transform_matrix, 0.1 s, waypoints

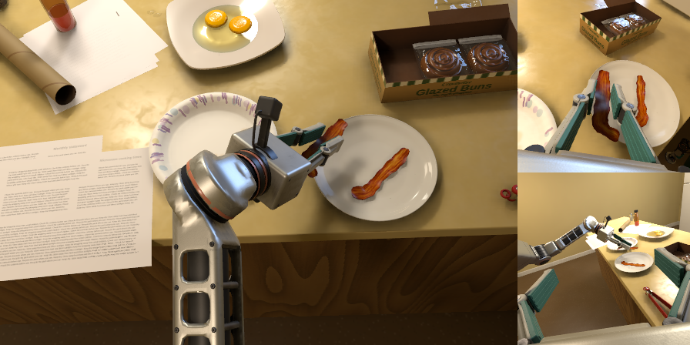R 404 22 273, 27 96 -11, 96 -28 0, 144. L 640 451 74, 60 -59 -53, -70 -72 1, 25. Camera 219 521 716, 49 4 -87, -1 -100 -6
right matrix: 0.032 0.961 0.274 0.404 0.100 -0.276 0.956 0.022 0.994 -0.003 -0.105 0.273; gripper: 0.144
left matrix: 0.387 -0.696 0.605 0.640 -0.366 -0.718 -0.592 0.451 0.846 0.007 -0.532 0.074; gripper: 0.025

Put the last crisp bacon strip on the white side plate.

right matrix: 0.032 0.961 0.274 0.404 0.100 -0.276 0.956 0.022 0.994 -0.003 -0.105 0.272
left matrix: 0.329 -0.756 0.566 0.645 -0.380 -0.654 -0.654 0.401 0.865 0.000 -0.502 0.054; gripper: 0.024
